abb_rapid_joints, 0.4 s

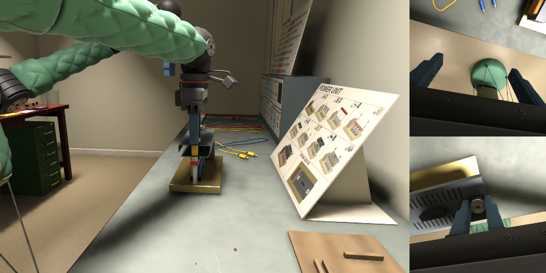R joints 113 32 -107 97 -71 83 66, 794 -73 945, 0 0 -100, -7 -100 0, 24. L joints 132 56 -111 110 116 -96 51, 672 309 1091, 0 1 -100, 0 -100 -1, 110. Torso joints 473. Camera 841 -711 1107, -4 97 -24, 100 4 1
T_ROB_R: MoveAbsJ [113.4,31.5,-106.9,97.1,-71.2,83.3,65.7], vmax, fine, tool0;
T_ROB_R: g_MoveTo 23.6;
T_ROB_L: MoveAbsJ [132.3,55.9,-111.2,110.2,115.6,-96.3,51.2], vmax, fine, tool0;
T_ROB_L: g_MoveTo 109.7;
Set_torso [473.4];

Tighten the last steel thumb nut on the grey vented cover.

T_ROB_R: MoveAbsJ [117.2,30.4,-112.2,97.2,-68.1,79.9,115.5], vmax, fine, tool0;
T_ROB_R: g_MoveTo 0.1;
Set_torso [474.4];
